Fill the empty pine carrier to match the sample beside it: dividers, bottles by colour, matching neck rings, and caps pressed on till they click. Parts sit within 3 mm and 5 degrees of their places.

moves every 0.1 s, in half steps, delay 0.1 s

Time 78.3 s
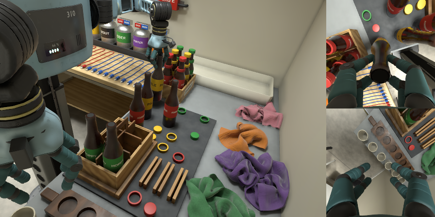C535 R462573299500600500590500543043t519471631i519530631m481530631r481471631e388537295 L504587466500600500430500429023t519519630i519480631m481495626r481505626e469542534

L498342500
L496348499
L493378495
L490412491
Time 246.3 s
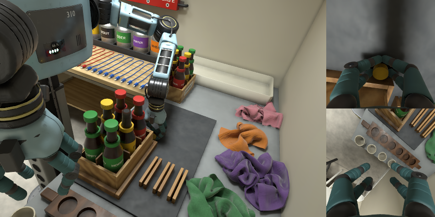C535 R462573299500600500598500519043t518470631i519529631m481529631r481471631e389539295 L507644406500600500596500473000t518510627i519495625m481477631r481523631e510557476

Lt500508503i500488504m500507498r500493498
Lt500497499i500503499m500518494r500482494
Lt500487495i500517492m500527489r500473489
hold
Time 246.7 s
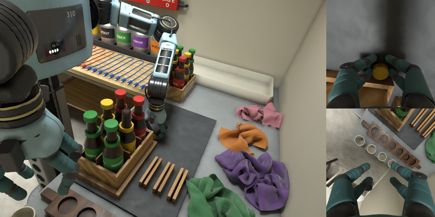C535 R462573299500600500598500519043t518470631i519529631m481529631r481471631e389539295 L507644406500600500596500473006t518512628i519490627m481477630r481523630e510557476

Lt500494497i500511495
Lt500501500i500501500m500522492r500478492
Lt500507503i500491504m500512497r500488497
Lt500512504i500483506m500503499r500497499
Lt500507503i500489504m500508498r500492498
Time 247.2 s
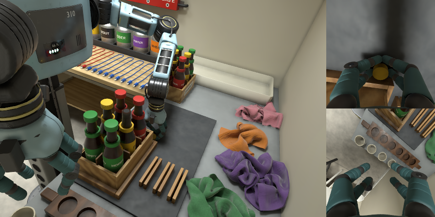C535 R462573299500600500598500519043t518470631i519529631m481529631r481471631e389539295 L507644406500600500596500473003t518512627i519493626m481477631r481523631e510557476

Lt500497499i500504499m500519494r500481494
Lt500488496i500516493m500526490r500474490
L505494503t500492497i500512495m500522492r500478492
L515490508t500494497i500509495m500525490r500475490
